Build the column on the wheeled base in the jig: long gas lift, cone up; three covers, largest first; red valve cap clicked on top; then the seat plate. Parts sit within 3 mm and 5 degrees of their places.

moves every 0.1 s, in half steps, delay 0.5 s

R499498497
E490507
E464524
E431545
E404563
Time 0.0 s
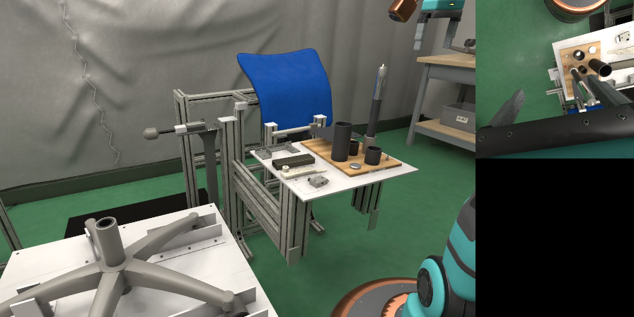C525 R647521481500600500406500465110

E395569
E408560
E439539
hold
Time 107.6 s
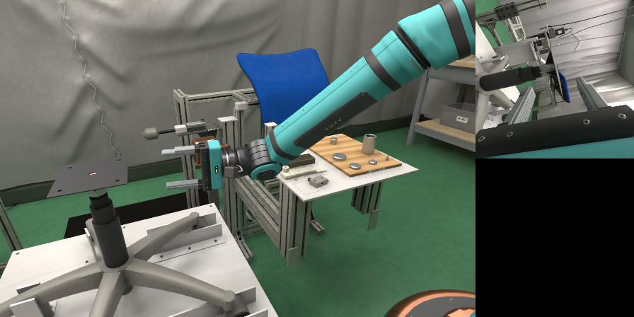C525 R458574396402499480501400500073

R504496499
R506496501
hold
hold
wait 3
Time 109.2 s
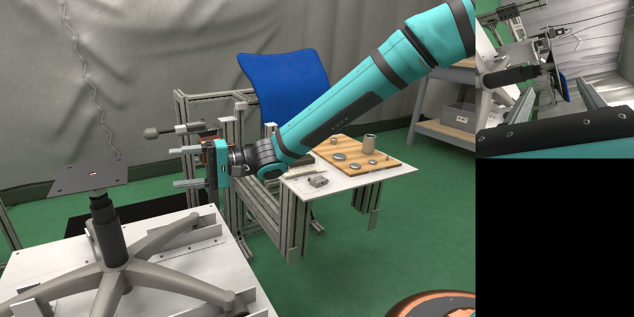C525 R459574397402499480501400500073

done
